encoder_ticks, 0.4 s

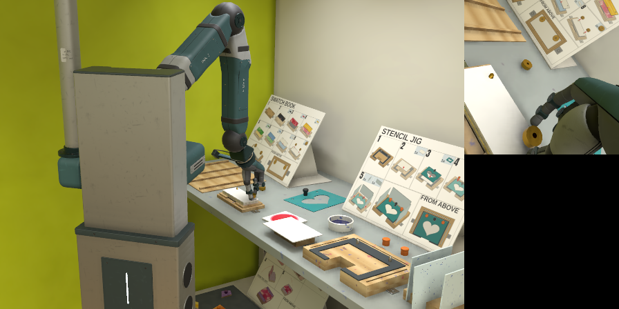R joints 25 46 134 -38 0, 447 -160 41, 0 0 -100, 91 -41 0, 14, tips 8 27 125, 24 66 125, 6 45 69. Torso joints 696. Base. Camera -1297 -591 683, 92 27 -27, 28 -96 0
2327,2573,3577,1621,2046,14,8,27,125,24,66,125,6,45,69,696,0,0,2048

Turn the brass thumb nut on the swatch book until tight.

2327,2573,3577,1621,2046,0,8,44,123,24,49,122,6,45,68,696,0,0,2048
